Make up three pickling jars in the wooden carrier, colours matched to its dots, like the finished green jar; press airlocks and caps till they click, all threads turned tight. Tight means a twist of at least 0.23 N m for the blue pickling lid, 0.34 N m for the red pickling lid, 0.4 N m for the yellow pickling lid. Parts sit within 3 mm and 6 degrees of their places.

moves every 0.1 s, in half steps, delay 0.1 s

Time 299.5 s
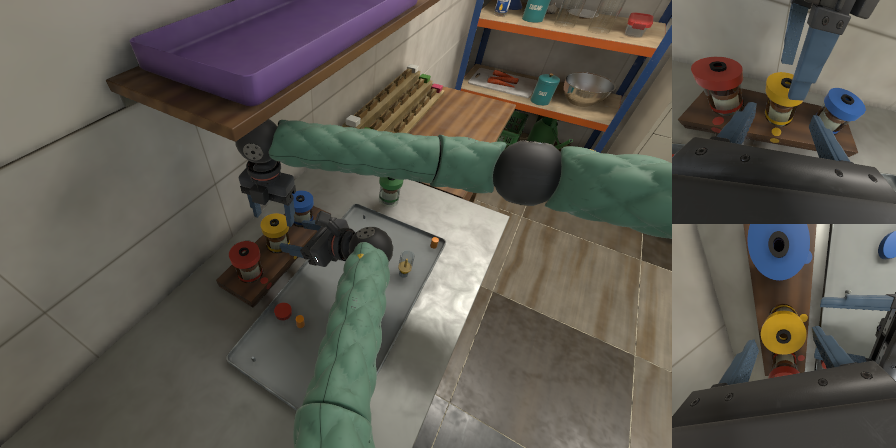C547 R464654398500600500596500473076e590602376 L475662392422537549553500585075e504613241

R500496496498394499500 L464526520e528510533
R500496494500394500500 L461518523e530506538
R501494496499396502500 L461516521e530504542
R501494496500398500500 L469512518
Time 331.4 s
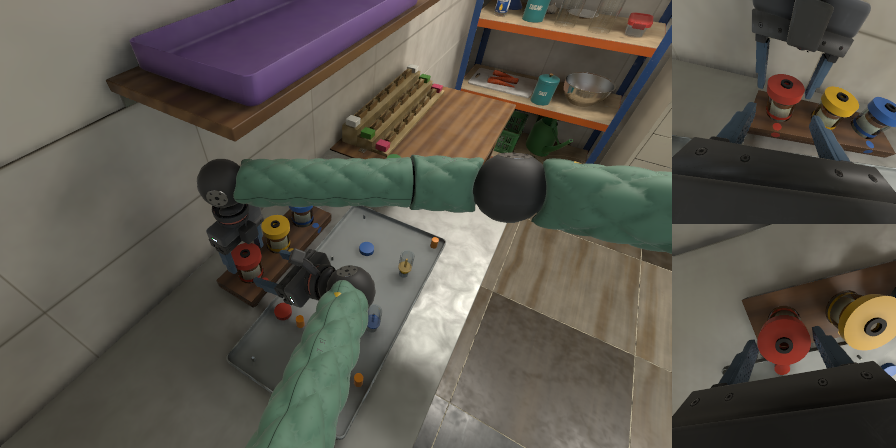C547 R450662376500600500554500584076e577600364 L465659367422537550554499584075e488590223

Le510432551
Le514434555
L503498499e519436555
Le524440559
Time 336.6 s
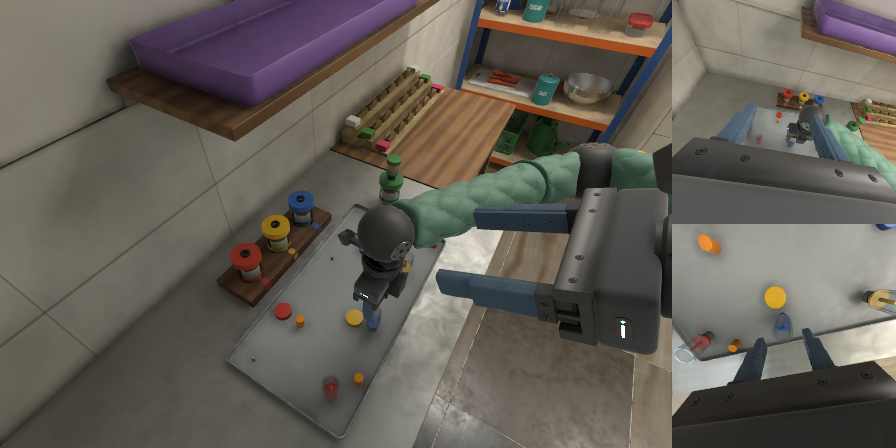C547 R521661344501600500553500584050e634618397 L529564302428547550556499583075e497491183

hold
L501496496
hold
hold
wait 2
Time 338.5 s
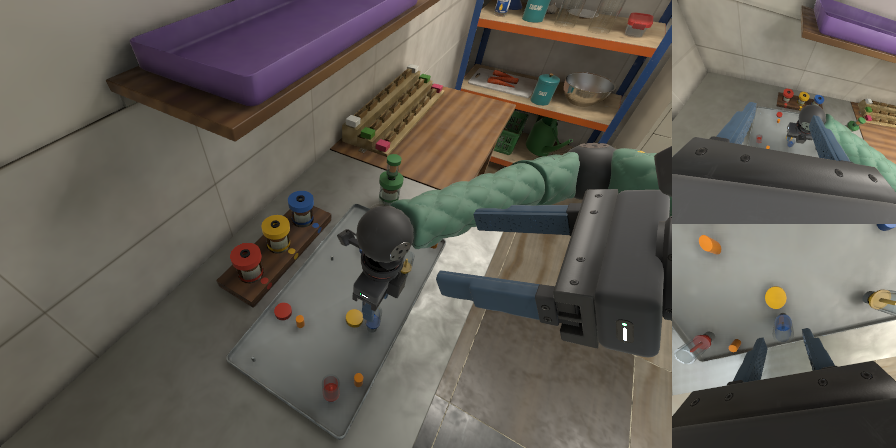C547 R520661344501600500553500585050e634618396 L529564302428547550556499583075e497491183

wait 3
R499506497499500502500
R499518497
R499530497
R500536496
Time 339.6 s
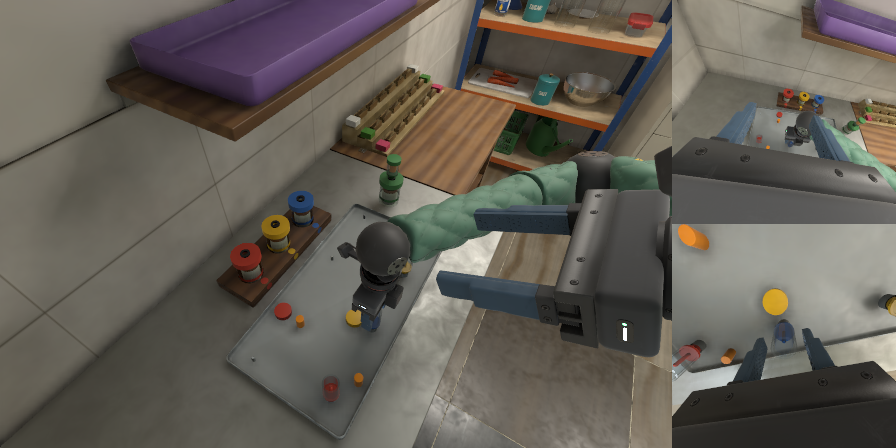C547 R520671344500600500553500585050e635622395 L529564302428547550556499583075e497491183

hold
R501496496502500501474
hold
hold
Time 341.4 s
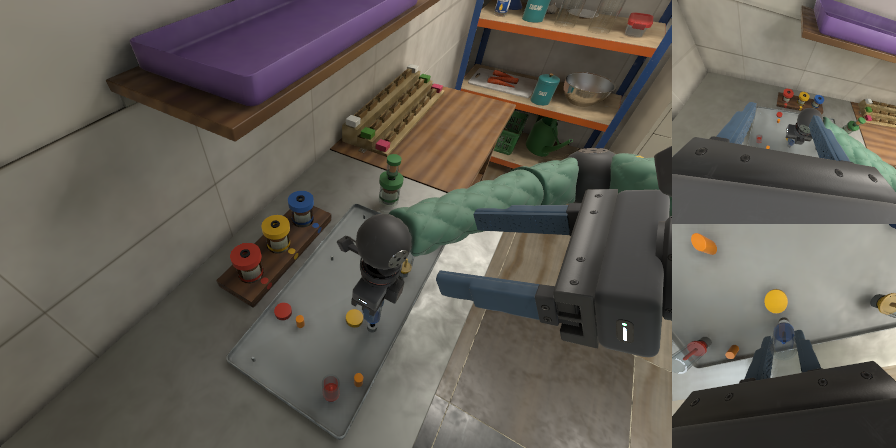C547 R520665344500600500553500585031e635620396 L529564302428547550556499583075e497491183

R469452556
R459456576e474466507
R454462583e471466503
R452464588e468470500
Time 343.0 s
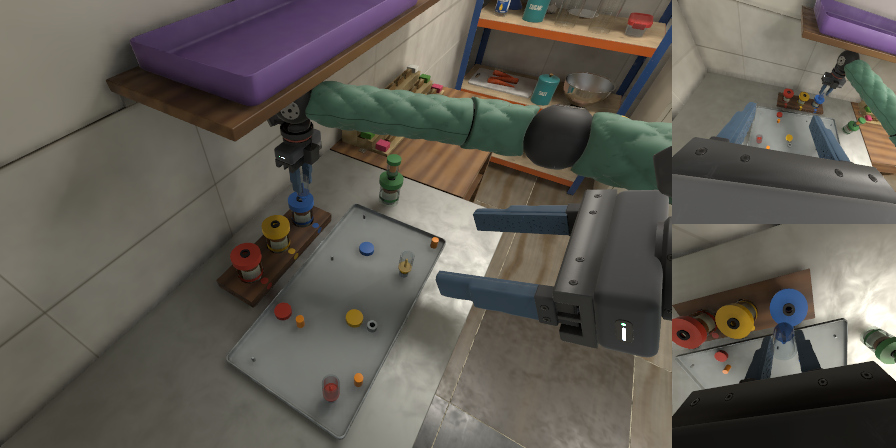C547 R479643417500600499553501585031e606594391 L529564302427547550556499583075e497491183

R491506518
R499506504
hold
hold
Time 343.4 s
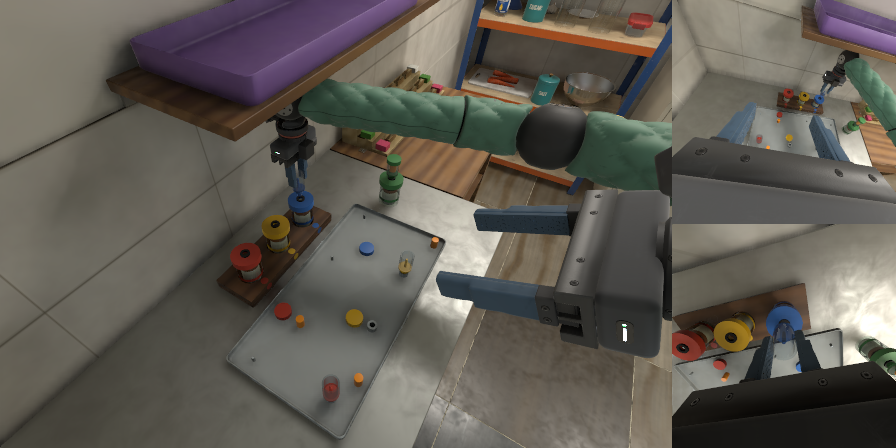C547 R477644421500600500553500585031e601592389 L529564302428547550556499583075e497491183

hold
hold
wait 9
R503500497
R505502498
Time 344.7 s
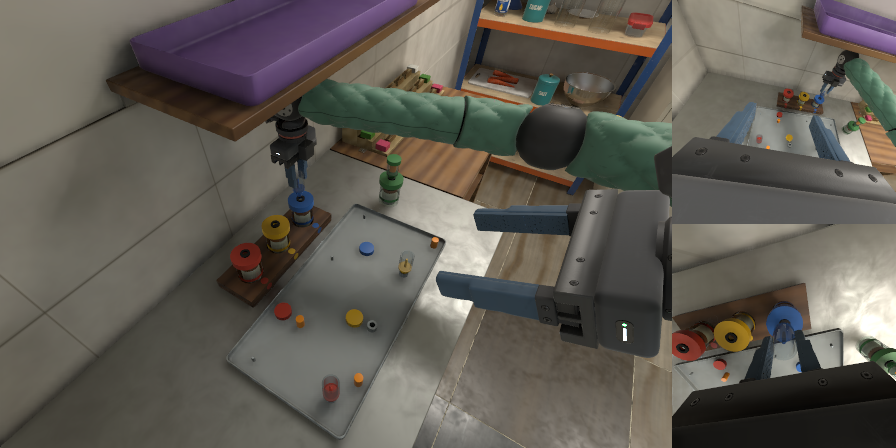C547 R477644421500600500553500585031e601592389 L529564302428547550556499583075e497491183

R505508498
R503512497
R503516497
R501512496
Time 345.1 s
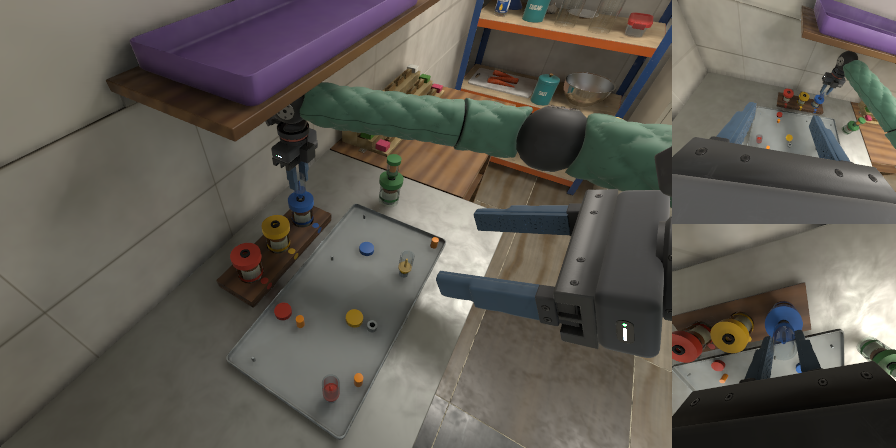C547 R478647421500600500553500585031e602593389 L529564302428547550556499583075e497491183

R501506496
hold
hold
R501504498
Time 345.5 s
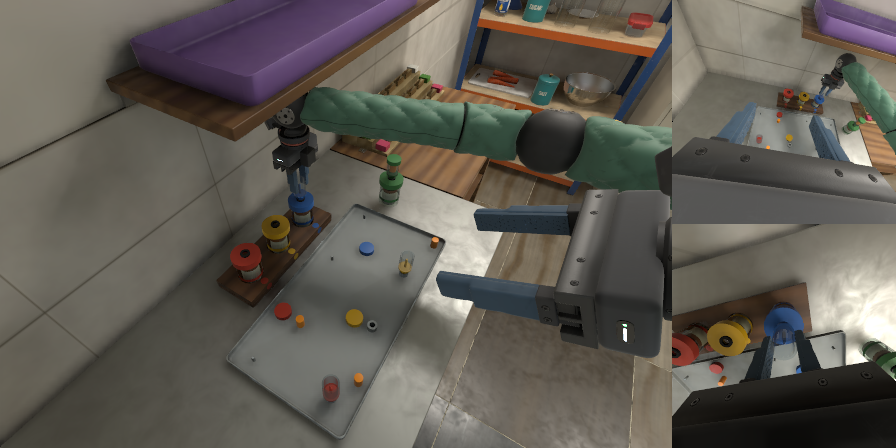C547 R478649421500600500553500585031e602594389 L529564302428547550556499583075e497491183

R501510498
R501516496
R501524496
R503530499
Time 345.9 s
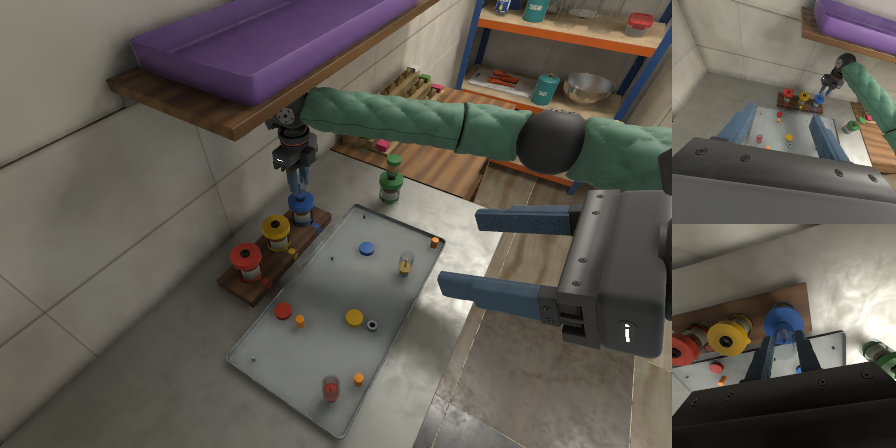C547 R478649421500600500553500585031e601594388 L529564302428547550557499582075e497491183

R503532499
R503534499
hold
hold
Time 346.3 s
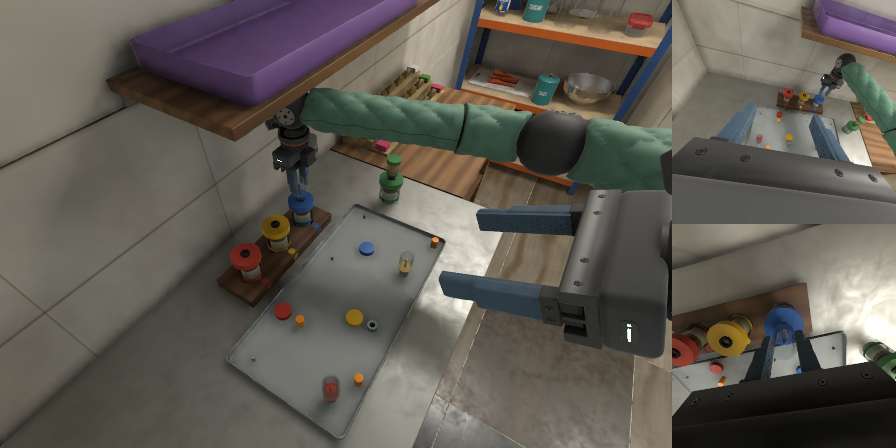C547 R478649421500600500553500585031e600594387 L530564302428547550557499582075e496491183

R503528497
R503520497
R503510497
R503500497
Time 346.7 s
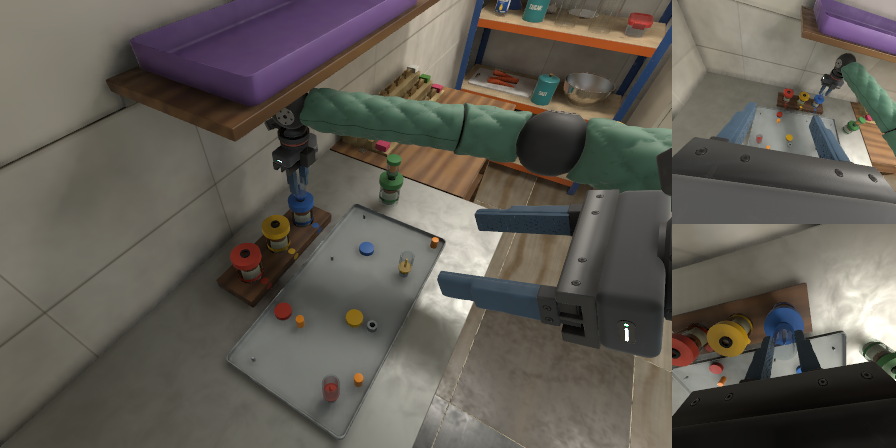C547 R478649421500600500553500585031e600594387 L529564302427547550556499583075e496492183

R503494497
R503488497
hold
R504488495
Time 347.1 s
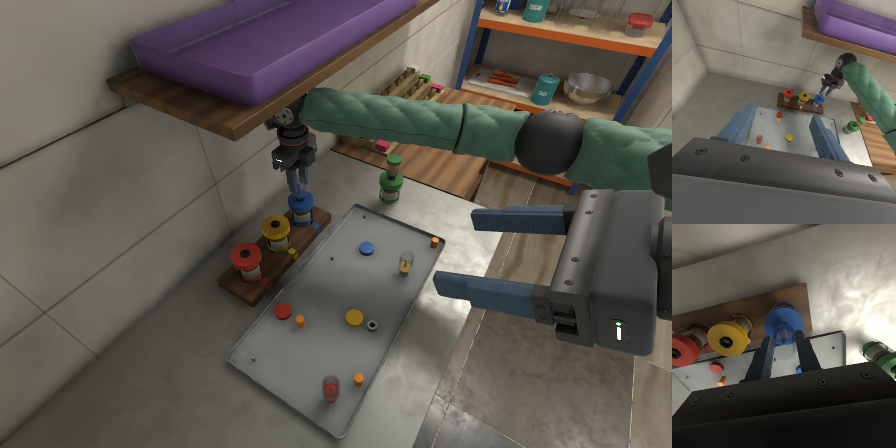C547 R477649421500600500553500585031e601594388 L528564302428547550556499583075e497491183

hold
hold
hold
hold
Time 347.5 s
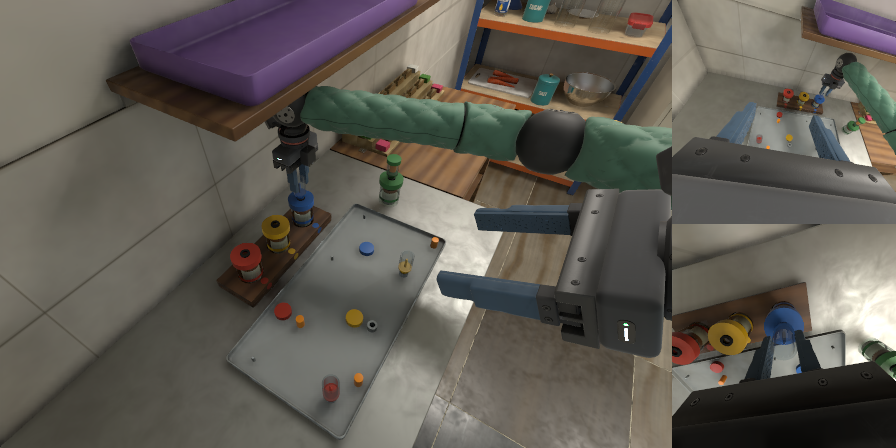C547 R478648421500600500553500585031e602594389 L529564302427547550556499583075e497491183

hold
R500494496
hold
R502496494
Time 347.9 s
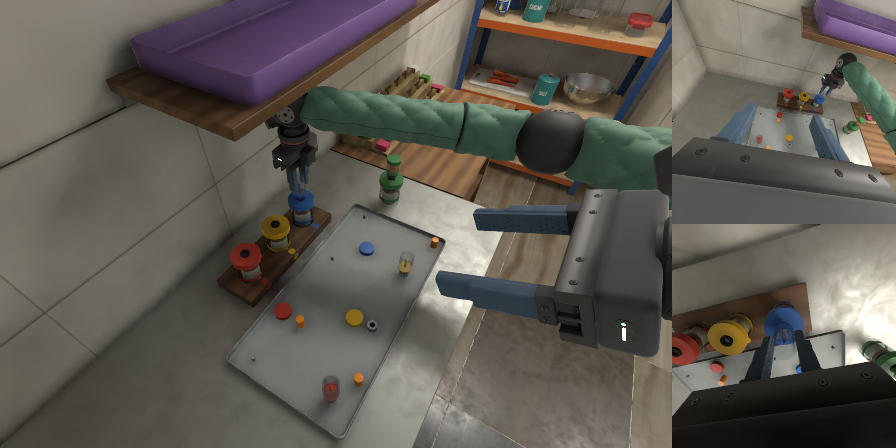C547 R478648421500600500553500585031e602594388 L529564302428547550556499583075e497491183

R501500496
R501502496
R501500496500500500513
hold
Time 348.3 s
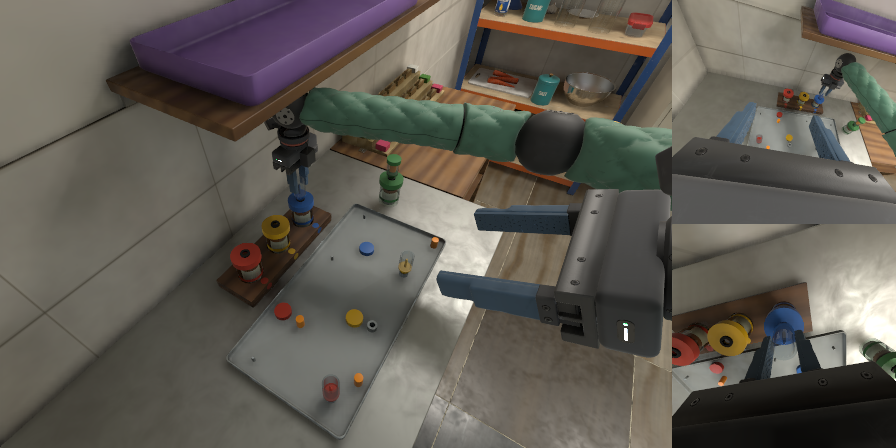C547 R478649421500600500553500585031e602595388 L529564302428547550556499583075e497491183

hold
hold
R501496498
R501484498
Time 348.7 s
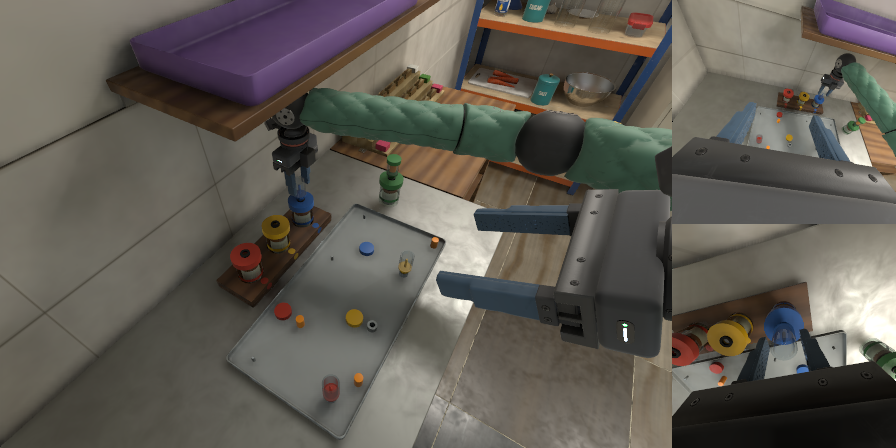C547 R478649421500600500553500585044e602595388 L529564302428547550556499583075e497491183

R501472496
R507466494e483482493
R515466489
R536472476
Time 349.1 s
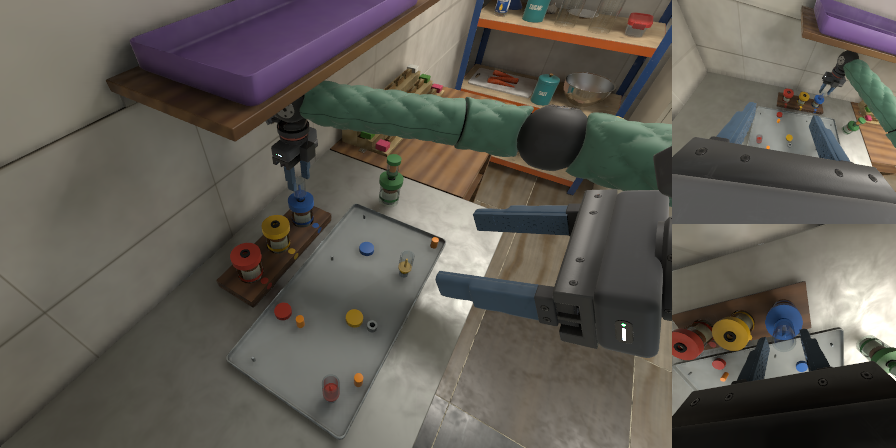C547 R478644420500600500553500585044e602593389 L529564302428547550556499583075e497491183

R559486461500500500503
R578496450
R588500443
R594508438e579530528
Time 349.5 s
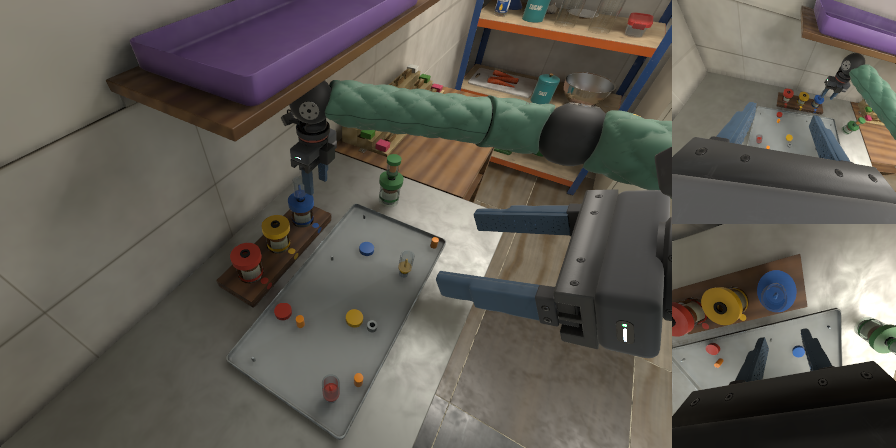C547 R491642412499600501553500585047e616596397 L529564302428547550557499582075e497491183

R594510437e576524524
R594512437e575522522
R593516434
R593520436498500499503
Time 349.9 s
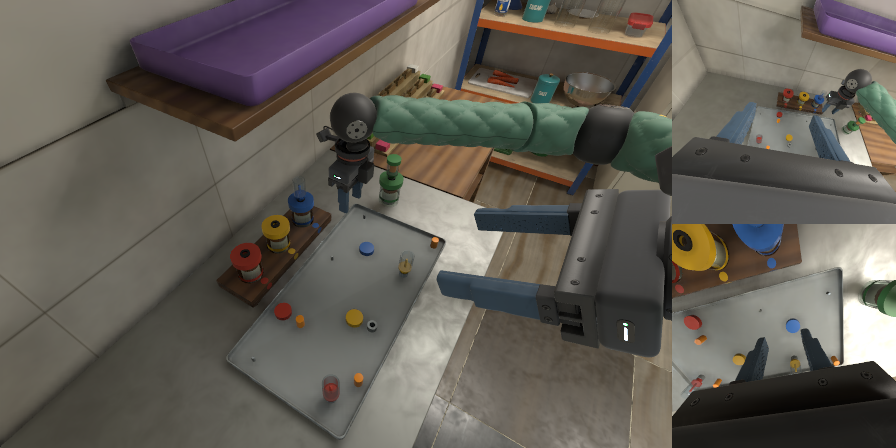C547 R511644399499600501553500585047e636601404 L529564302428547550557499582075e497491183

R589522439
R591528440
R588532441e564516506
R577542447
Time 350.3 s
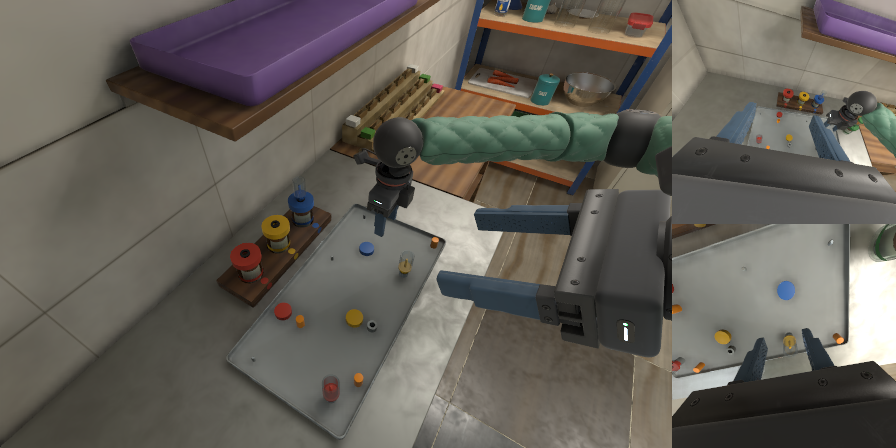C547 R531650387499600501553500585050e654605407 L529564302428547550557499582075e497491182

R563546456
R539542473
R516530487
R504514495
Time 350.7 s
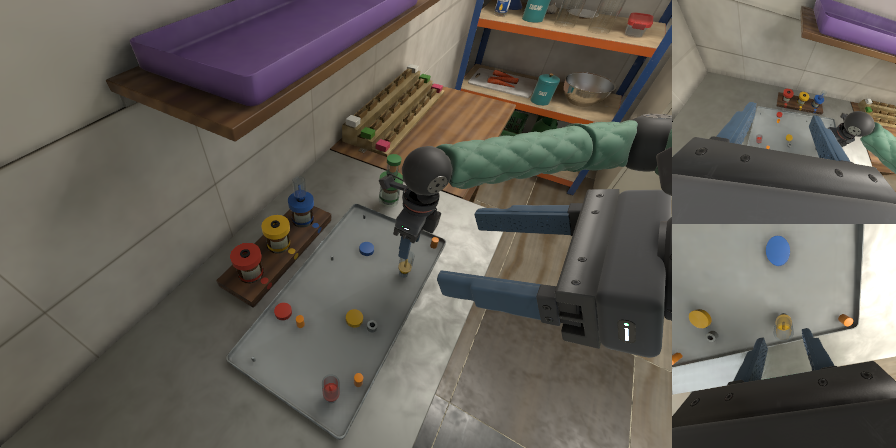C547 R542659380499600500553500585050e665608408 L529564302427547550556499583075e497492182

hold
hold
hold
hold
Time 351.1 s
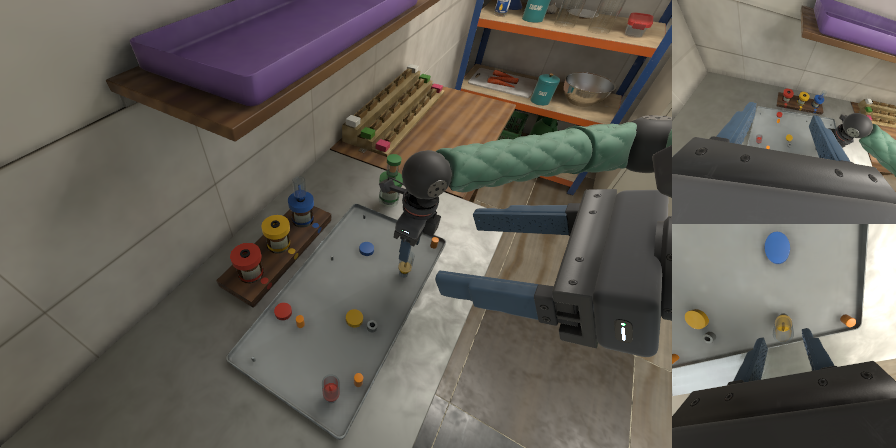C547 R542661380500600500553500585050e666609408 L529564302428547550556499583075e497492182

hold
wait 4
R500506496
R498518495
R500532496
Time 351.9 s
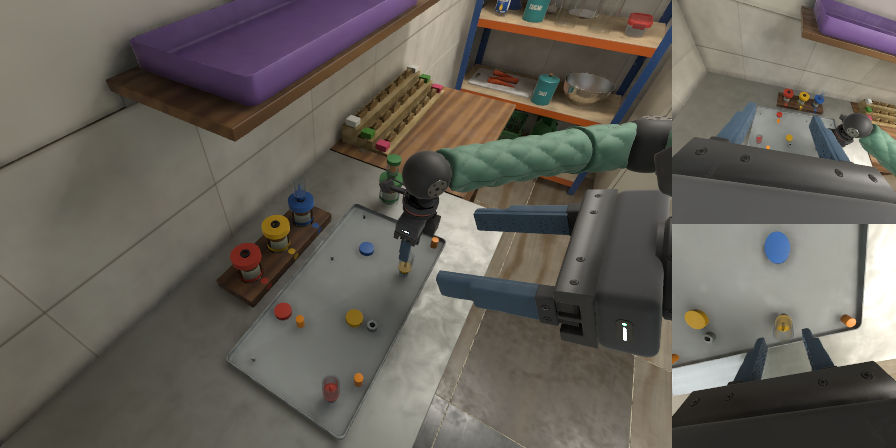C547 R542661379500600500553500585050e666609407 L529564302428547550556499583075e497492182

R501538498
R501532498
R499524497
hold
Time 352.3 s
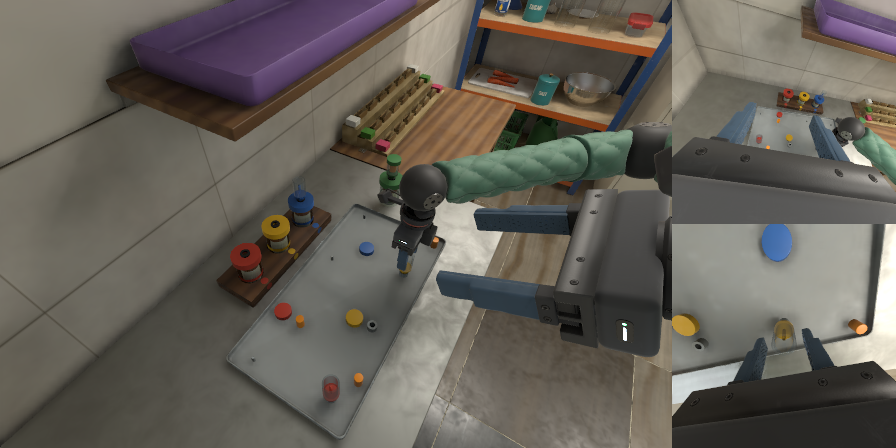C547 R542669379500600500553500585050e666612406 L529564302428547550556499583075e497492182

R501500496
R501496496500500500500
R501496496500500500474
hold
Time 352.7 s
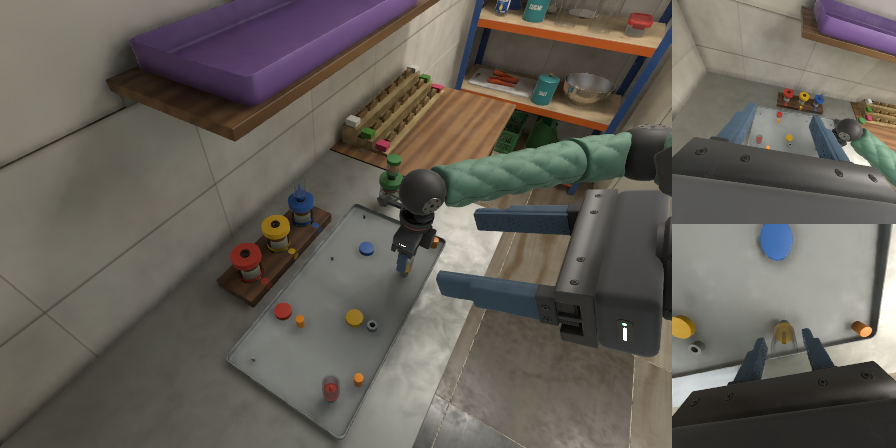C547 R542671379500600500553500585050e666613406 L529564302428547550556499583075e497492182

hold
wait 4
R501498498500500500504
hold
hold
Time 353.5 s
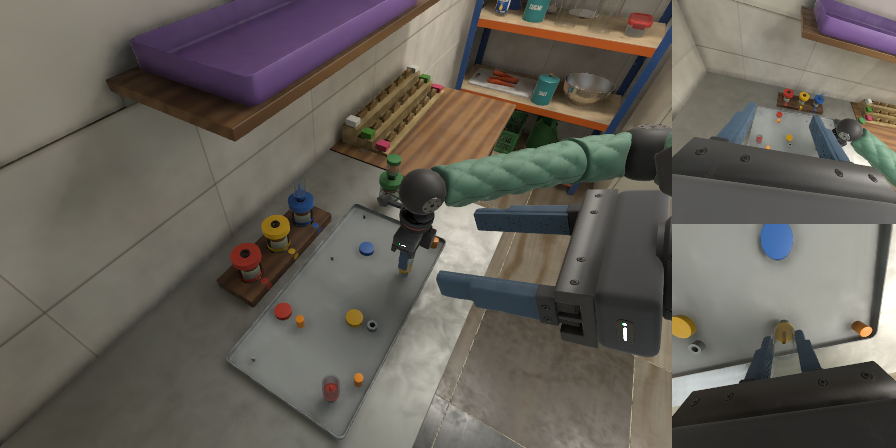C547 R542671379500600500553500585031e666613406 L529564302428547550556499583075e497492182

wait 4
R499484497501500498490
R499470497
R494456498
R487448501e477484504
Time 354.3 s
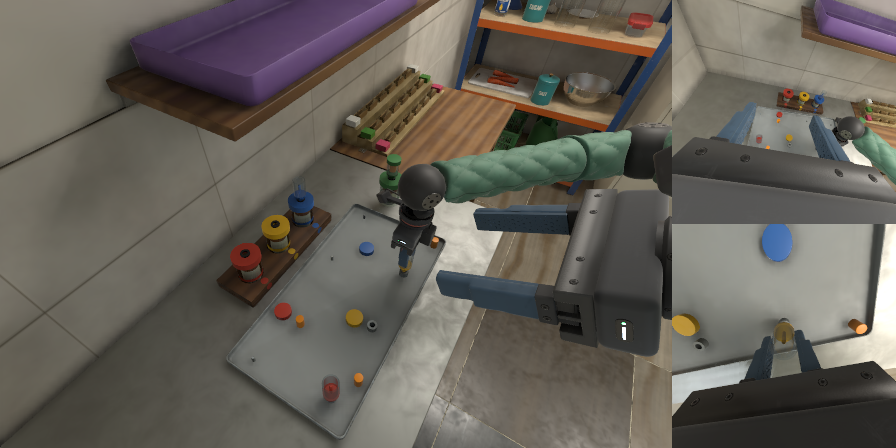C547 R542667379501600500553500585031e665612406 L529564302428547550556499583075e497492182

R458446507e451484500
R429448515e423488493
R408456519
R396458523
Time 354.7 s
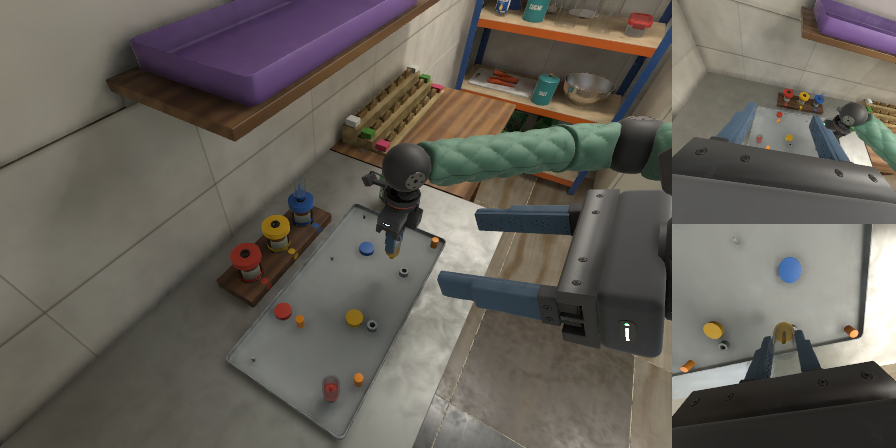C547 R531657382501600500553500585031e657608406 L529564302427547550556499583075e496491182

R396462523
R396464523
R398468524
R393468524e388476464
